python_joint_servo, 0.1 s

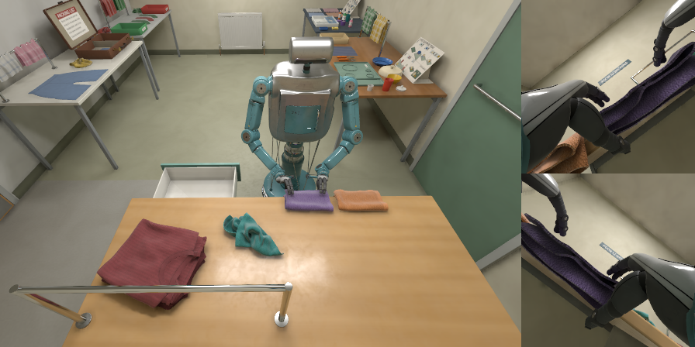R joints 21 17 -53 73 -115 -51 139, 552 -92 793, 92 17 -35, 34 5 94, 90, tips 15 -6 125, 22 100 126, 4 99 126. L joints 28 19 -67 73 -102 -59 133, 551 73 800, 93 -16 -34, -33 6 -94, 86, tips 15 4 124, 22 -97 125, 4 -97 126. Torso joints 279. Base. Camera 1354 -244 1793, -70 0 -72, 0 100 -1
right.servo_j([0.365, 0.304, -0.931, 1.269, -2.002, -0.894, 2.425])
right.gripper.move(0.090)
right.move_thumb(0.015, -0.006, 0.125)
right.move_index(0.022, 0.100, 0.126)
right.move_middle(0.004, 0.099, 0.126)
left.servo_j([0.496, 0.336, -1.176, 1.274, -1.773, -1.038, 2.319])
left.gripper.move(0.086)
left.move_thumb(0.015, 0.004, 0.124)
left.move_index(0.022, -0.097, 0.125)
left.move_middle(0.004, -0.097, 0.126)
torso.move(0.279)
base.move(0.000, 0.000, 0.000)

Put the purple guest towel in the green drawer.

right.servo_j([0.385, 0.293, -0.933, 1.243, -2.000, -0.890, 2.434])
right.move_middle(0.004, 0.100, 0.126)
left.servo_j([0.512, 0.324, -1.175, 1.248, -1.772, -1.030, 2.331])
left.move_thumb(0.015, 0.003, 0.124)
left.move_index(0.021, -0.097, 0.125)
